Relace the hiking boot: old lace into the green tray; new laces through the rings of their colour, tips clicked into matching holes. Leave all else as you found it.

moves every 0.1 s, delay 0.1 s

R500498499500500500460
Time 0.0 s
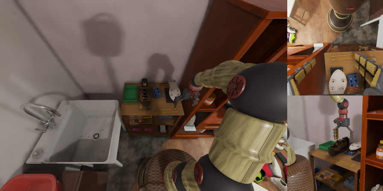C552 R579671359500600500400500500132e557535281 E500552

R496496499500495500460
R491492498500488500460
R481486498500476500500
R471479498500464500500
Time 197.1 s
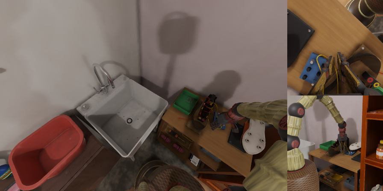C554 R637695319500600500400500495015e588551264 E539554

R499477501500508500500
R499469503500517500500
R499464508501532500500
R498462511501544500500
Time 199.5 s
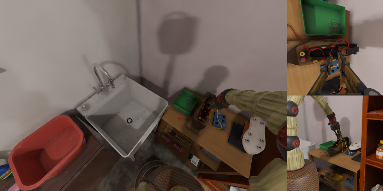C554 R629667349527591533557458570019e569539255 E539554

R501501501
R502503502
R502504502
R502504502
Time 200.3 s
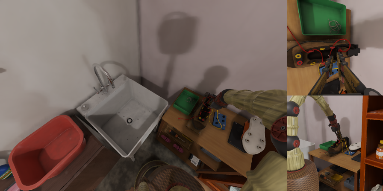C554 R630671351527591532557458571012e571541258 E539554

R500501499501500500510
R499501497
R499502496500500500506
hold
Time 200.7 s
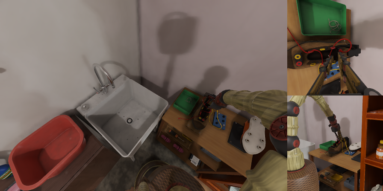C554 R630672352527591533557458570023e572542259 E539554

R499501496500500500505
R499501496
R499501496
R500501496
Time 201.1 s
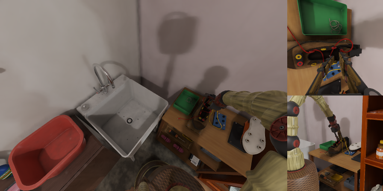C554 R629673351527591533557458570029e571542259 E539554

R501502497
R502502498
R502502498
R503502499
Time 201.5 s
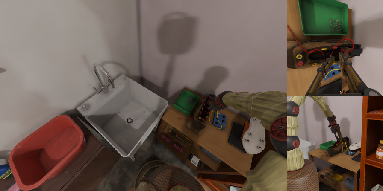C554 R630673350527591533557458570029e572542259 E539554

hold
hold
hold
hold
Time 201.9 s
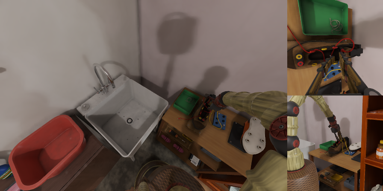C553 R630674351526591533557458570029e572542259 E539554

R501500498
R500499498
R499497498
R498495498
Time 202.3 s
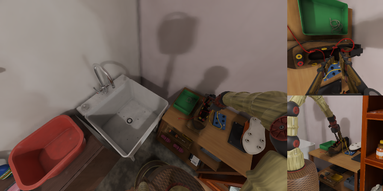C554 R630674350527591533557458570029e572542259 E539554

R497495498
R497495499
hold
R500497499
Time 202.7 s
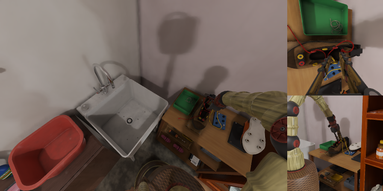C554 R628673350527591533557458570031e571541258 E539554

hold
hold
hold
hold
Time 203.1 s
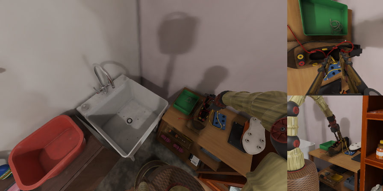C554 R628672350527591533557458570031e570541258 E539554

hold
hold
hold
hold
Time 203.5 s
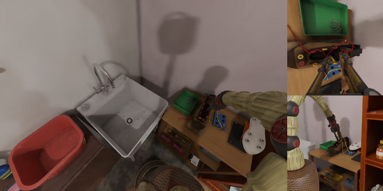C554 R628672350527591533557458570031e570541258 E539554

R501500499
R503502499
R504503499
R503503499500500500495
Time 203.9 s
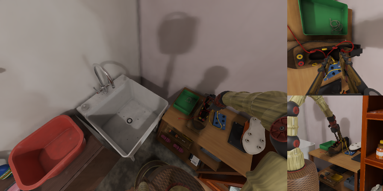C554 R629673350527591533557458570031e571542258 E539554

R502501499
R503501500500500500490
R504501501
R505501502500500500485
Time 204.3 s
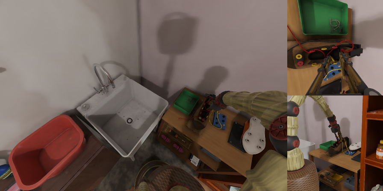C553 R630674351527591533557458571031e572542259 E539554

R506501503
R507500505
R506501504
R504501503501499499483
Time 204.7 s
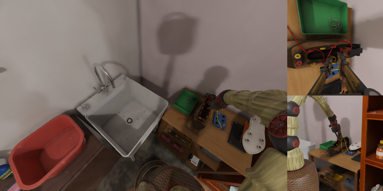C553 R631673352526591531558459571017e573543261 E539554

hold
hold
R503501502
R502502500501500499500
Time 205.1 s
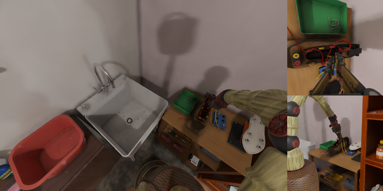C553 R632673353526591532557459571002e573543261 E539554

hold
hold
hold
hold
